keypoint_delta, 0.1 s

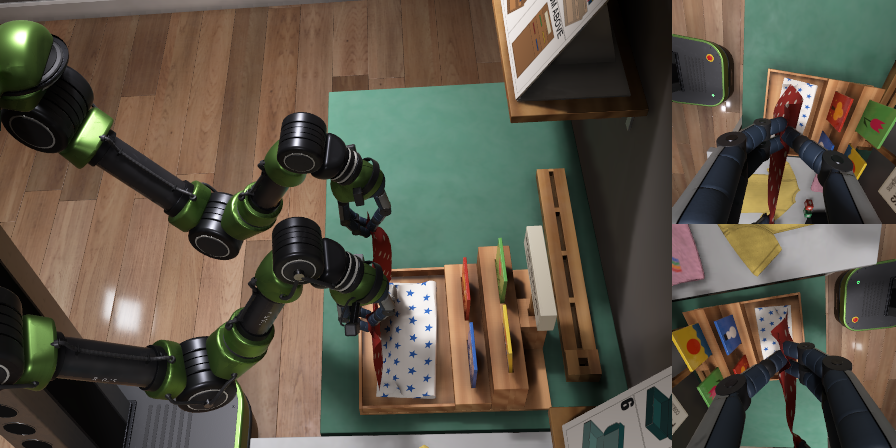R -52 1168 649, 9 99 5, -99 9 7, 0, tips 0 -5 147, 12 5 147, -12 6 147. L -50 1167 838, 9 99 -6, 99 -9 6, 0, tips 0 5 147, 12 -5 147, -12 -5 148. Base. Camera 1433, -7 81 58, 100 9 0

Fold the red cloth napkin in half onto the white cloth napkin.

R498506500500500499500500499t500517492i500488495m500488495 L491506500505500501496501501t500483491i500512494m500513493 B500500500
